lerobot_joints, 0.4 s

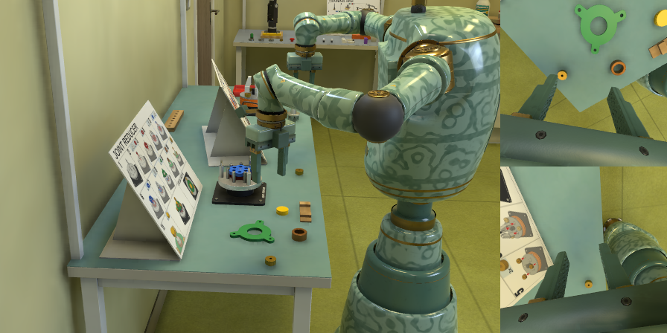R joints 89 80 -83 131 -132 116 -88, 342 -354 1043, 0 -7 -100, -98 -17 1, 40. L joints 83 70 -81 120 120 -109 39, 398 322 1015, 1 0 -100, -71 -70 0, 65. Torso joints 369. Base. Camera 307 1572 1538, 10 -92 -37, -99 -11 2
{"right_j1.pos": 89.1, "right_j2.pos": 80.0, "right_j3.pos": -82.6, "right_j4.pos": 131.0, "right_j5.pos": -131.6, "right_j6.pos": 116.2, "right_j7.pos": -88.1, "right_grip.pos": 36, "left_j1.pos": 83.1, "left_j2.pos": 69.7, "left_j3.pos": -80.6, "left_j4.pos": 119.9, "left_j5.pos": 119.9, "left_j6.pos": -109.0, "left_j7.pos": 39.5, "left_grip.pos": 59, "t1.pos": 368.9, "forward.pos": 0.0, "left.pos": 0.0, "turn_left.pos": 0.0}

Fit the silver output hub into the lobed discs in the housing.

{"right_j1.pos": 83.5, "right_j2.pos": 88.6, "right_j3.pos": -84.9, "right_j4.pos": 117.7, "right_j5.pos": -135.4, "right_j6.pos": 107.0, "right_j7.pos": -99.6, "right_grip.pos": 36, "left_j1.pos": 83.1, "left_j2.pos": 69.6, "left_j3.pos": -80.6, "left_j4.pos": 119.9, "left_j5.pos": 119.9, "left_j6.pos": -109.1, "left_j7.pos": 39.5, "left_grip.pos": 59, "t1.pos": 369.0, "forward.pos": -0.1, "left.pos": 0.1, "turn_left.pos": 0.0}
